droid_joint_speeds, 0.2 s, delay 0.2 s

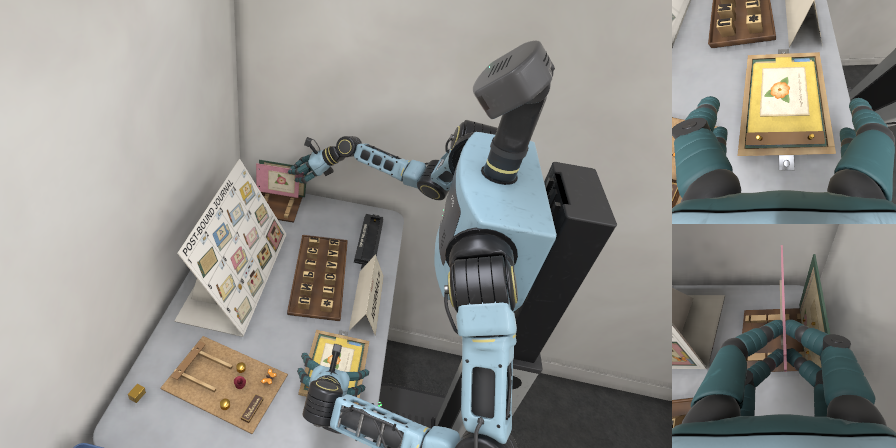R joints 5 33 16 76 54 -46 59, 566 -511 130, 77 2 -64, 2 -100 -1, 0, tips 19 -6 131, 19 6 130, -19 7 131, -19 -5 130. L joints -23 41 -8 109 84 -67 0, 296 164 72, 0 -75 -66, -100 3 -4, 112, tips 18 74 126, 19 -73 127, -19 -74 126, -19 74 126. Torso joints 761. Base. Camera 254 830 1083, 9 -76 -64, -98 -19 9

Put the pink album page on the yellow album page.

[-0.03, 0.19, 0.10, 0.50, -0.10, -0.39, 0.43, 1.00, 0.000, 0.000, 0.000, 0.000, 0.000, 0.000, 0.000, 0.000, 0.000, 0.000, 0.000, 0.000, 0.03, 0.09, -0.18, 0.51, -0.57, 0.33, -0.79, 0.00, 0.000, 0.000, 0.000, 0.000, 0.000, 0.000, 0.000, 0.000, 0.000, 0.000, 0.000, 0.000, -0.002, 0.000, 0.000, 0.00]
